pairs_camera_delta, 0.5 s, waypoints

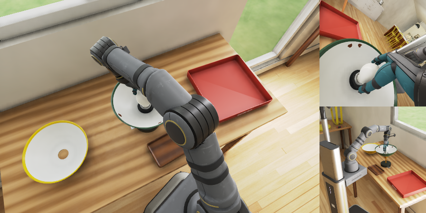R -49 -34 691, -1 46 89, 91 37 -18, 72, tips 13 -3 105, 20 83 105, 5 81 105. Base. Camera 797, 1 -47 -88

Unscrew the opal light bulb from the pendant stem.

position x=+0 y=+1 z=+1 rotation rx=+0.0 ry=+0.3 rz=+0.6 grip=-2 thumb thumb_x=+0 thumb_y=+4 thumb_z=+0 index index_x=+0 index_y=-3 index_z=+0 middle middle_x=+0 middle_y=-3 middle_z=+0
